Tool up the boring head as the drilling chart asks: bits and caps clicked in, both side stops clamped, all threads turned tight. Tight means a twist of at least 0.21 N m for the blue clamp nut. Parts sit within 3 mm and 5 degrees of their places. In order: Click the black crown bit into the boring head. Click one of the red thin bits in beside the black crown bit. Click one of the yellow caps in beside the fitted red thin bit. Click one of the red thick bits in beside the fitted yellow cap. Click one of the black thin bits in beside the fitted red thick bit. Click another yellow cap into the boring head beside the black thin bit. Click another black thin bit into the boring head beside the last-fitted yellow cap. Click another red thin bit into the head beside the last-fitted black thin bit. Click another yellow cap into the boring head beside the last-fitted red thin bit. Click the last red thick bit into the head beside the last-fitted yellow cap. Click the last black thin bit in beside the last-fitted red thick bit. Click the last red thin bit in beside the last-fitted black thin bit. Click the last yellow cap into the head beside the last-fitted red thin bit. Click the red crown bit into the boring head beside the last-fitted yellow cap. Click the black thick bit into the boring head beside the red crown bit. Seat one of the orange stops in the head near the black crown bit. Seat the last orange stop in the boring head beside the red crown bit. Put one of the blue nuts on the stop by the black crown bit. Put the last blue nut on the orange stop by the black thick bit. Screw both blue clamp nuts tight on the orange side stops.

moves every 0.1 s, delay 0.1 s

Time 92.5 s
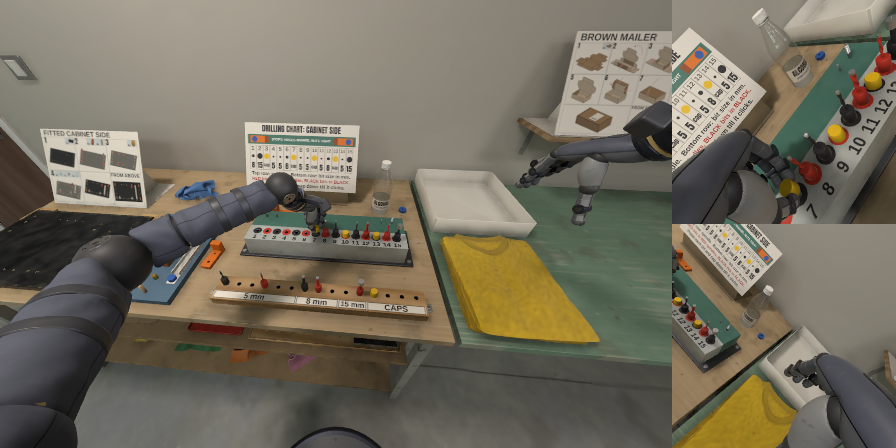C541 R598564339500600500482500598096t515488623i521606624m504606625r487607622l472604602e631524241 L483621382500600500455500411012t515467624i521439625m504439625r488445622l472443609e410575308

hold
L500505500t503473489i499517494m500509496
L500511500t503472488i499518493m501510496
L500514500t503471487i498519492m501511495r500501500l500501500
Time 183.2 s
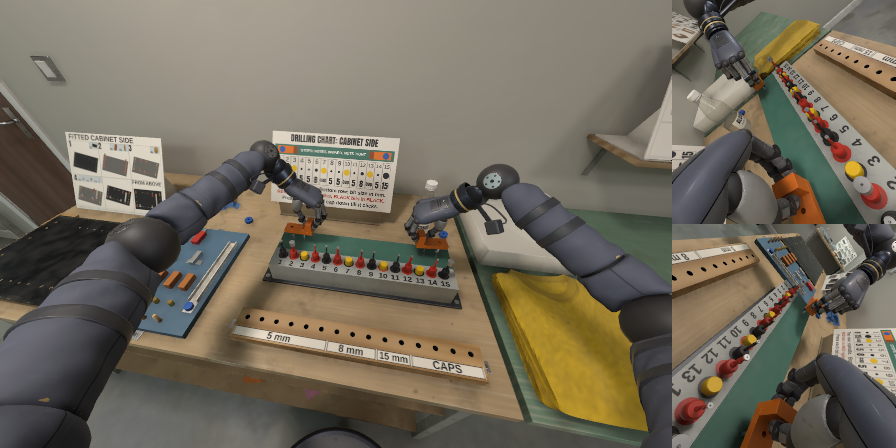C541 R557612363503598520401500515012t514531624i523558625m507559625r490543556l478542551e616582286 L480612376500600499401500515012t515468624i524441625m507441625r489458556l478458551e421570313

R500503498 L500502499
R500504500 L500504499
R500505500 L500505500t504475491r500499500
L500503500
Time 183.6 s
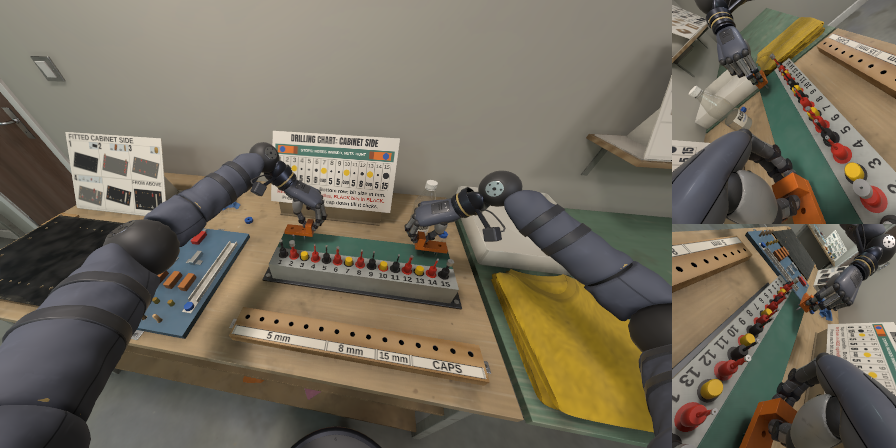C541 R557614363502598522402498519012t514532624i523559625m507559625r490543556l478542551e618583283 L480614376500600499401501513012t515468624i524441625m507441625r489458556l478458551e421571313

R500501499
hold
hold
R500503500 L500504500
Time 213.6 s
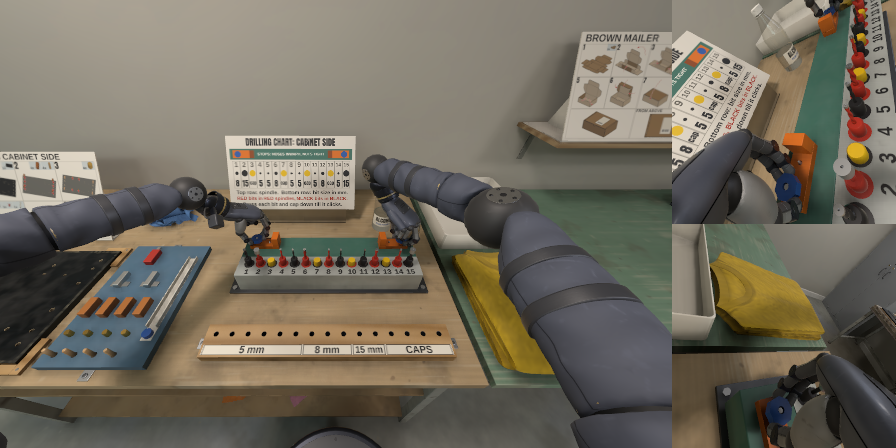C541 R547621370501600500573499432023t514528624i524566626m506566624r490543556l478542551e562559318 L440621370501600500422501437023t516472624i524434625m507433625r490457556l478458551e381556289

Lt498487497i499505499m499508498
Rt505513497i498493498m500497499 Lt498493498i499503499m500504498
R502499500499500501500t501504500i500498500m500499500 L500499500500498500500t499498500i500501500m500501500
R502499500499498501500t500499500i500501500m500501500 Lt500501500i500499500m500499500
R502500500500497501500t500498500i500502500m500502500 L500499500500497501500t500502500i500498500m500498500
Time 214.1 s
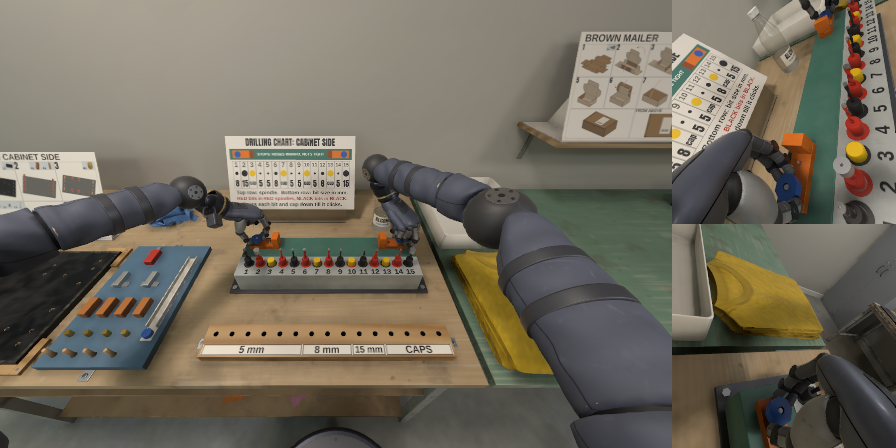C541 R547621371501600500573499431024t514527625i524566626m506566624r490543556l478542551e561559318 L440621370501600500422500438024t516473624i524434625m506433625r490457556l478458551e381556289

R501500500500494501500t501497500i500504500m500504500 L500500500500494501500t500503500i500496500m500497500
R501500500500484501500t501496500i500506500m500505500 L501500500500484500500t500505500i500495500m500496500
R500500500500474500500t501495499m500506500r500498504l500499501 L500501500500474500500t500505500m500496500r500500503l500501501
R500500499499470500500m500503500r500499504l501498505e517486497 L500500499500469500500r500502506l500502505
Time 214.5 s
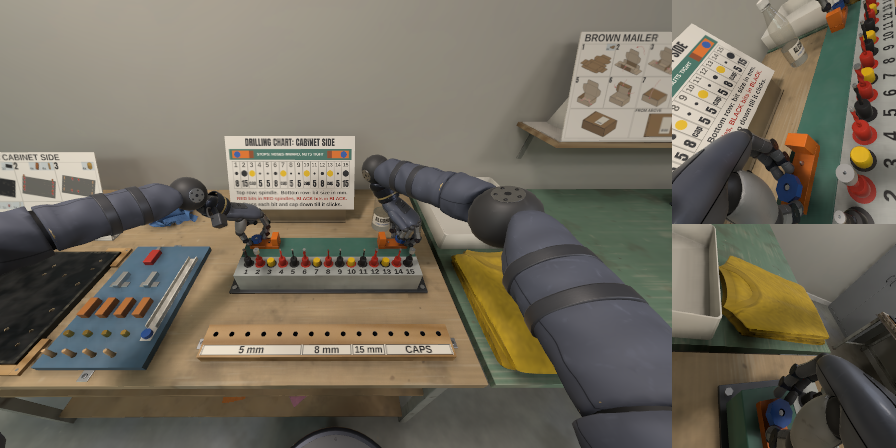C541 R547621371500600501584500445033t514523625i524572626m506571625r490543556l478542551e566556318 L440621370500600500434500425033t516477625i524429625m506429626r490457556l478458551e380552288

R500500499499469500500t501498500m500502501r500498507l500498504 L501499499500469500500t499502500r500501504l500501504e501490500
R500500500500468500500t501500500 L501499499500469500500i499499500r500502506l501501506
R500500500500466500500r500499505l501498503 L500501500500466500500
R500499500500461500500r500500502l501499503 L501500501500460500500r500502503l501501504
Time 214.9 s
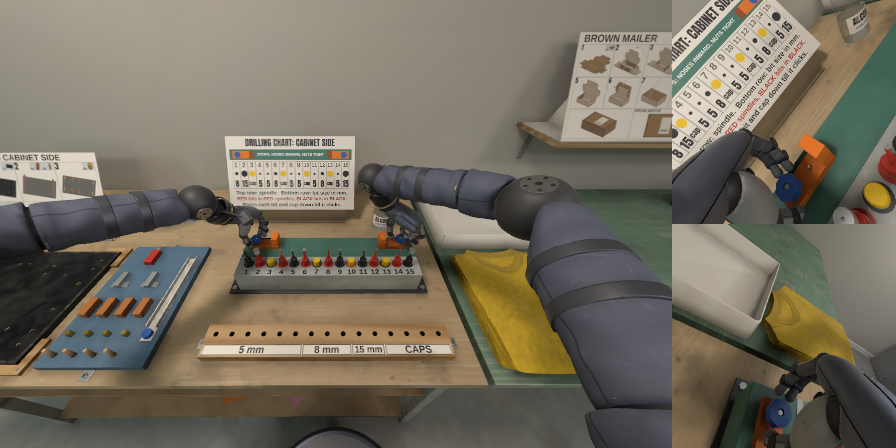C541 R547622371501600500599499483039t515520624i524573626m506573625r490540563l478540555e572552317 L439621370500600499468499405037t515480625i524428625m506427625r490459562l478460556e381550289

R500500500500457500500r500500502e529485490 L501499501500455500500r500500502l500500502
R500500500500453500500 L501499500500452500500e524498523
R500500500499450501500l500500501 L501500500500449501500
R500500499499448501500 L500500500500447501500
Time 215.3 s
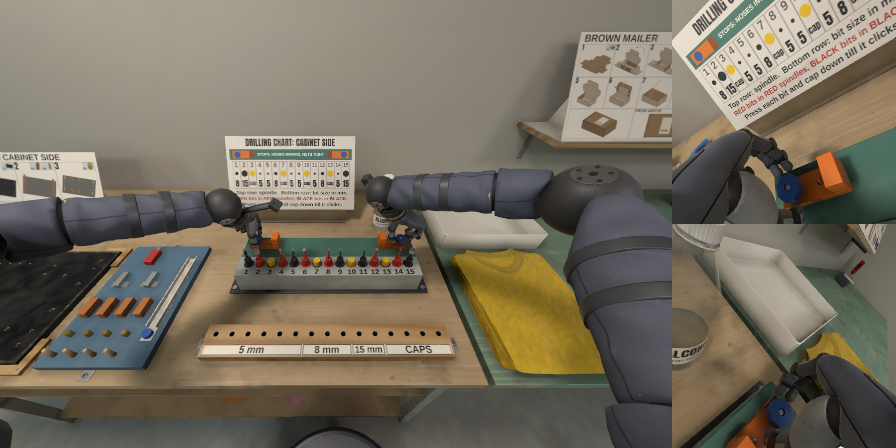C541 R547622371501600500590499544038t515520624i524573626m506574625r490540566l479538558e584546313 L440621370501600500530499405038t515480625i523427625m506427625r490460566l479461559e387550295

R501500500500448500500e540493477 L501500500500447501500e540503529
R501500500500448500500l500501501 L501501500499447500500
R500499500500449501500e536498475 L501500500499448500500
R500499500500453501500 L500501499499453500500
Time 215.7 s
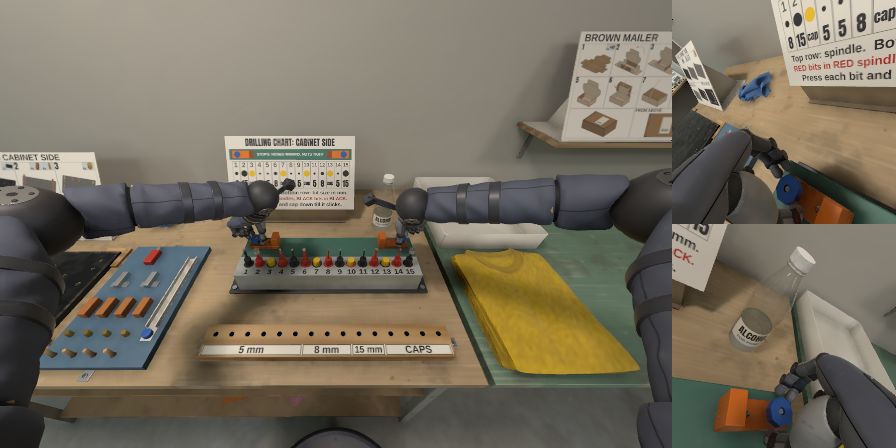C541 R547622371501600500533500594038t515520624i524573626m506574625r490540566l479538559e600543304 L439621370501600501588500453038t515480625i523427625m506427625r490460566l479461560e402551307

R501499500500458501500e519497484 L501500499499457500500
R501500500500462501500e511494489 L500501499499461500500e530506511
R501499501500467501500e506496494 L500501499499467500500e528498509
R501500502500470501500e503499497 L500500499499470500500e525494507
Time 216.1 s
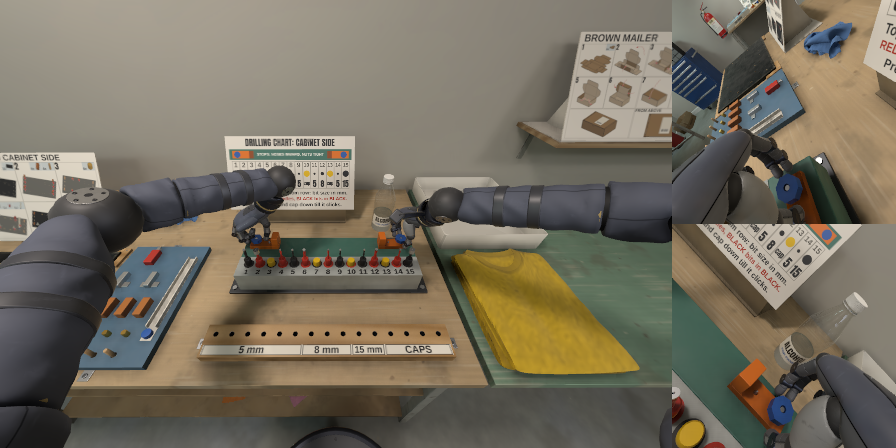C541 R547622370501600500470501595038t515520624i524573626m506574625r490540566l479539559e609542297 L439621370500600501599500516038t515480625i523427625m506427625r490460566l479461560e416555313

R500499502500471500500e508519497 L500499500500471500500e524496506
R500499501501470500500e511539497 L500499501500470500500
R501501500500468500500e508544498 L500500500500469500500e522507505
R501500500500473501500e502534501 L501501499500474500500
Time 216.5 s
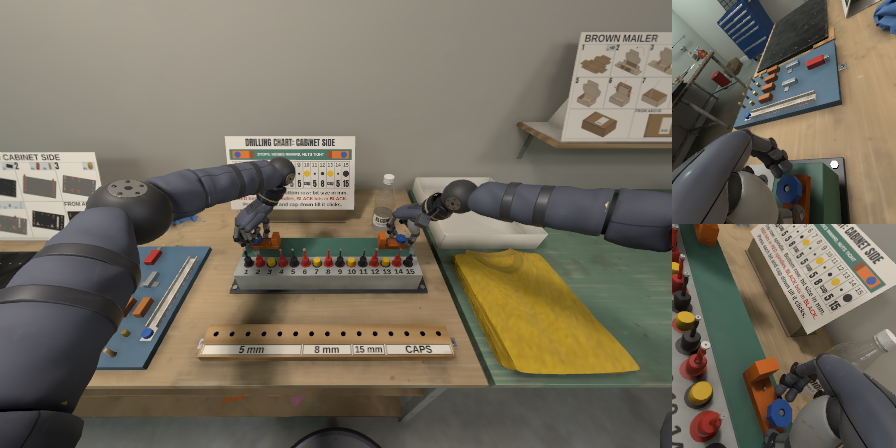C541 R547621371501600500428500569038t515520624i524573626m506574625r490540566l479539559e613554295 L440621370500600500579500562038t515480625i523427625m506427625r490460566l479461560e428556316

R500500500500485501500 L500500500500487500500
hold
L499499499
hold
